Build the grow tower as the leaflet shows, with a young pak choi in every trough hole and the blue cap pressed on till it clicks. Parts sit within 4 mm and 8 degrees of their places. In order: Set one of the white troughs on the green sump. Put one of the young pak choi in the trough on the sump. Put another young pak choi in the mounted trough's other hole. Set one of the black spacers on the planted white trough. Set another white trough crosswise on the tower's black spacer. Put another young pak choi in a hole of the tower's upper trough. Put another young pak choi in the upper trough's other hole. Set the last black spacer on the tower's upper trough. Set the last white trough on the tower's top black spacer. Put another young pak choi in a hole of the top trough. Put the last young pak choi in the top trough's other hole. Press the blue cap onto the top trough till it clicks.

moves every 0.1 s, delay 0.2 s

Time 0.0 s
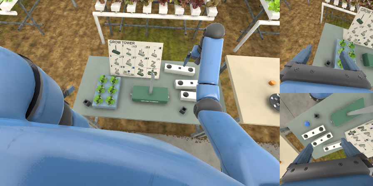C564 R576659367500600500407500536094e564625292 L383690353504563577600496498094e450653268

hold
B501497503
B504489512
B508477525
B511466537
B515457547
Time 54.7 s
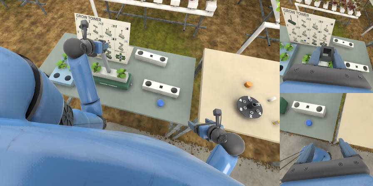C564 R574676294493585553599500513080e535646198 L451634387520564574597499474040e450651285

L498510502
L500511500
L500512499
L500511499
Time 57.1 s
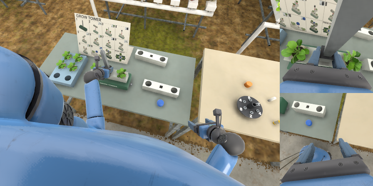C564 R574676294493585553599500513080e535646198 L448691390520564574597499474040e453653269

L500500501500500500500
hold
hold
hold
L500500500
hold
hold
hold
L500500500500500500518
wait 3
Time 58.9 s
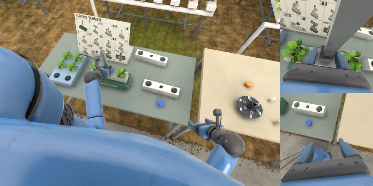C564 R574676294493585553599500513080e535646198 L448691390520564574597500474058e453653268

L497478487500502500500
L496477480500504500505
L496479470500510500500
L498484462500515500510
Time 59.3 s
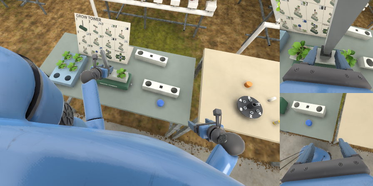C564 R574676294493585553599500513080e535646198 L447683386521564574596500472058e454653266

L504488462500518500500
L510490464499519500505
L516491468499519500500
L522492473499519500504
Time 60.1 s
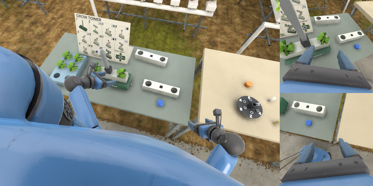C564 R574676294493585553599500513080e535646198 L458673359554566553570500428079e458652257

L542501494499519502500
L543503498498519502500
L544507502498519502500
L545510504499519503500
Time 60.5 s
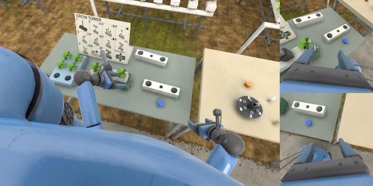C564 R574676294493585553599500513080e535646198 L475673355565568534547500411079e456652259

L545514507499518503500
L545518510499518503500
L544522512500518504500
L542526513500518504500
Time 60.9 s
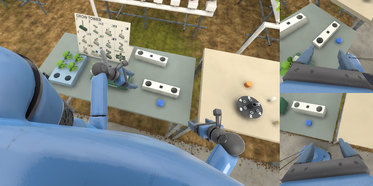C564 R574676294493585553599500513080e535646198 L495678357568572513520500402079e454653269

L540530514500518504500
L538533515500518504500
L534535516501517504500
L529534515501515504500
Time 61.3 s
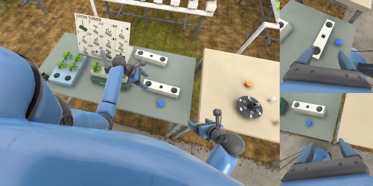C564 R574676294493585553599500513080e535646198 L513690362565576494492500400079e458651285

L521527511501511503500
L513518507501507502500
L505509504501504501500
hold
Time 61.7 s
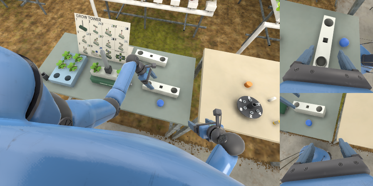C564 R574676293493585553599500513080e535646198 L525703367558579482471499404079e465645301

hold
hold
hold
L503506501500499500500
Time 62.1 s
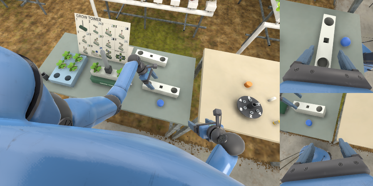C564 R574676294493585553599500513080e535646198 L526705368558580481469500405079e467643305

L505513501501498501500
L507519500
L508523499
L507522499
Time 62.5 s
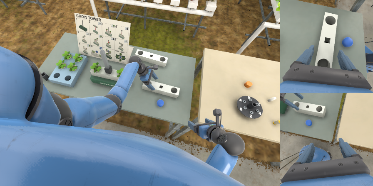C564 R574676294493585553599500513080e535646198 L527708368557580483471500404079e467643305

L506518498
L505513498
L503510498
L501505500
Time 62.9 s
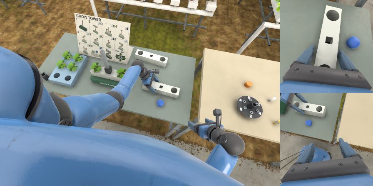C564 R574676294493585553599500513080e535646198 L530718367557580482471500404079e470641308

hold
L500500500
L500500500500500500460
L500500500500500500460
L500499500500500500460
hold
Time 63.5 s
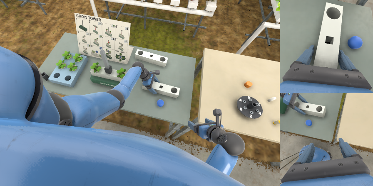C564 R574676294493585553599500513080e535646198 L531720367557580483471500404079e471640309

L500500499500500500460
L500500500500500500490
L500500500500500500490
L500500500500500500490
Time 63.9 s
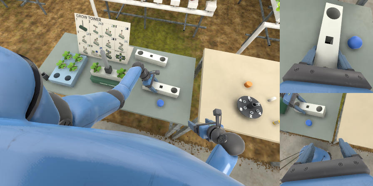C564 R574676294493585553599500513080e535646198 L531719367557580483471500404062e471640309

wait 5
L500491500
L499480501500498499500
L494466502499494497500
L487456503499490495500
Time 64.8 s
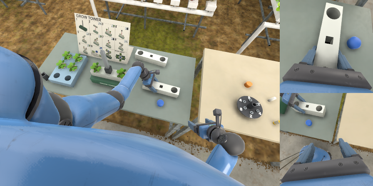C564 R574676293493585553599500513080e535646198 L531717367557580483471500404062e470640308

L481452504499487494500
L476452503499484494500
L472453502499483494500
L470455501499483494500
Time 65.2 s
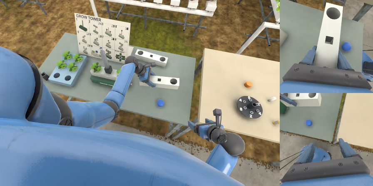C564 R574676294493585553599500513080e535646198 L524698369564576493488501401062e464646299

L468456500500482495500
L467457500500482496500
L465459500500483496500
L463460500501483497500
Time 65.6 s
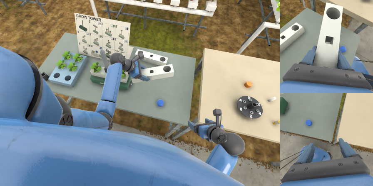C564 R574676294493585553599500513080e535646198 L510678369570571511515500401062e457650286

L462461499501482498500
L461462499501482498500
L459463500500482498500
L457465500500483499500
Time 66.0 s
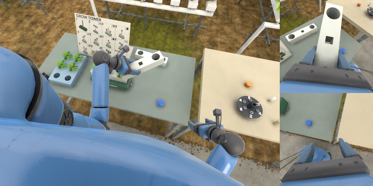C564 R574676294493585553599500513080e535646198 L494661369567568530541500409062e454652278

L456467501500483500500
L454469502500482501500
L452471503499481501500
L450473504498481502500
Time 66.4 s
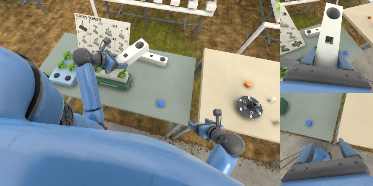C564 R574676294493585553599500513080e535646198 L475646369557567547563500423062e452652276

L449476506498482502500
L448480509497482502500
L447487512496482503500
L447492515495482503500
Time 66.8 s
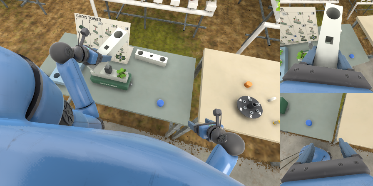C564 R574676294493585553599500513080e535646198 L453635370541570558582500443062e448651282

L449498517494483503500
L454503518494485503500
L466506516495489502500
L479505512497494502500
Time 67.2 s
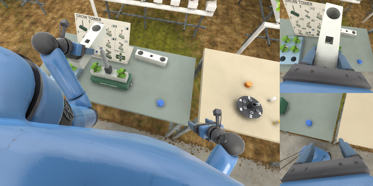C564 R574676294493585553599500513080e535646198 L431633377522577560594499466062e442648292

L490503506498497501500
hold
L500499500
hold
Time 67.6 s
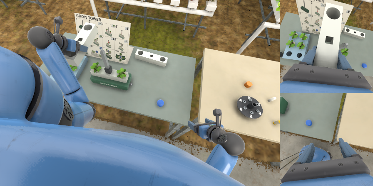C564 R574676293493585553599500513080e535646198 L423635381516580558597499475062e438646297

L500499500501500500500
hold
hold
L509499500
L519499500
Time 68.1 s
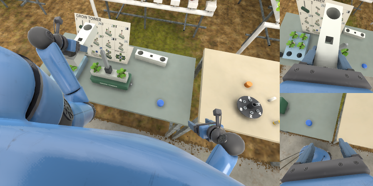C564 R574676294493585553599500513080e535646198 L423635381515580558597500475062e438646297

L527500499
L531500499
L533500500
L532501499
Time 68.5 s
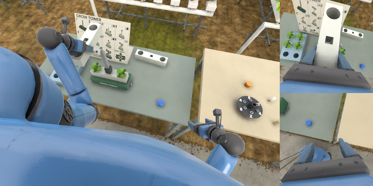C564 R574676294493585553599500513080e535646198 L432635381515580558597500475062e442647296

L525503499
L517506500500500500500
L509509500
L502511499
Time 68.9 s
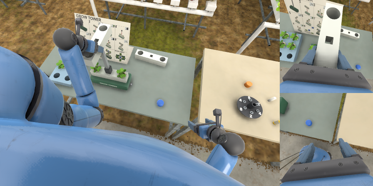C564 R574676294493585553599500513080e535646198 L444636381515580558597500475062e447648294

L500511499
L500511500
L500511500
L500513499
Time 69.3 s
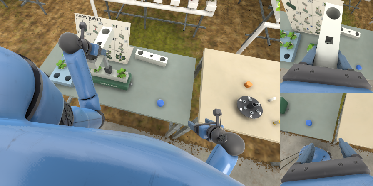C564 R574676294493585553599500513080e535646198 L446641380515580558597500475062e449649290

L500518500
L500524500
L500529500
L500531500
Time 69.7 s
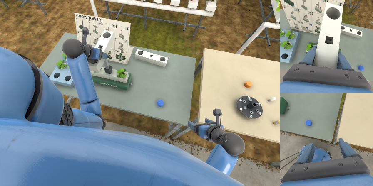C564 R574676294493585553599500513080e535646198 L446649381515580558597500475062e450650286

L500532500
L500532500
L500532500
L500531500
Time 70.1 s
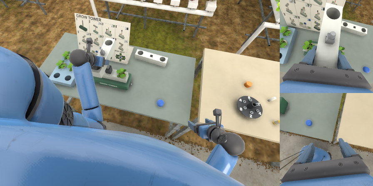C564 R574676294493585553599500513080e535646198 L446663381515580558597500475062e451652278

L500526500
L500520500
L500515500
L500510500
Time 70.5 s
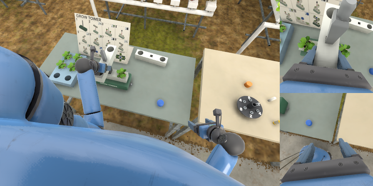C564 R574676294493585553599500513080e535646198 L446676381515580558597500475062e453653272

L500505500
hold
hold
L500500500500500500518
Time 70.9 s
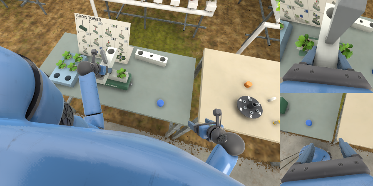C564 R574676294493585553599500513080e535646198 L446680381515580558597500475062e453653271

hold
hold
hold
hold
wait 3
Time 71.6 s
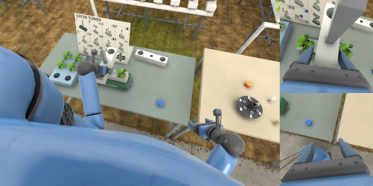C564 R574676294493585553599500513080e535646198 L446680381515580558597500475080e453653271

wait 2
L499493498
L499486495
L499480492
L498475491
L501471488499503500500
L506470485498507500500
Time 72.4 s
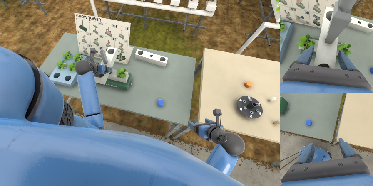C564 R574676294493585553599500513080e535646198 L445674379515580558597500475080e453653270

L511475480498509501500
L514481477499510501500
L514489480499508500500
L510494486499505500500
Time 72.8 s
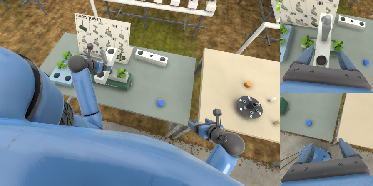C564 R574676294493585553599500513080e535646198 L447662372519581555594500467080e453653271

L505497493499503500500
hold
hold
hold
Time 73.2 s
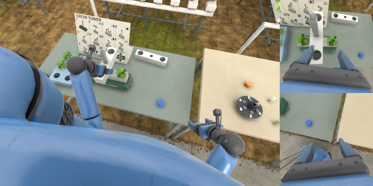C564 R574676294493585553599500513080e535646198 L452658365523582553591500459080e453653268

hold
B500501500
B499505500
L500500500 B499510500
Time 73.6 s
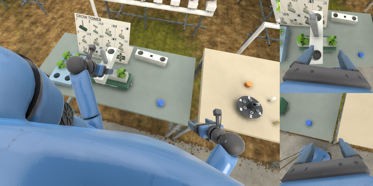C564 R574676294493585553599500513080e535646198 L452659365524582552591500459080e453653268

B498516500
B498521500
B497526500
B497530500
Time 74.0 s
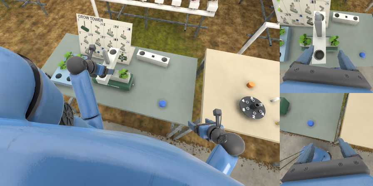C564 R573676294493585553599500513080e535646198 L451658365523582552591500459080e454653268

B496534500
B496538500
B495541500
B495545500
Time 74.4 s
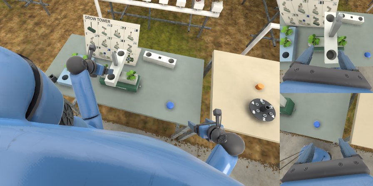C564 R574676294493585553599500513080e537646198 L452659365524582552591500459080e455653268

B495548500
B494551501
B494553501
B494554500
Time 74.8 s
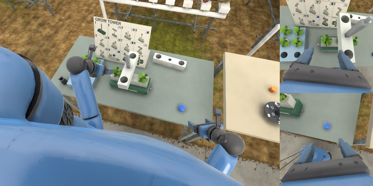C564 R574676294493585553599500513080e537646198 L452659365524582552591500459080e456653268

B494554500
B494555500
B494556500
B494555500
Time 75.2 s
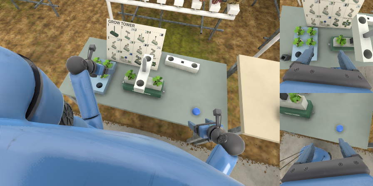C564 R574676294493585553599500513080e538646197 L452659365524582552591500459080e456653268

B494554500
B494553500
B494551500
B494548500
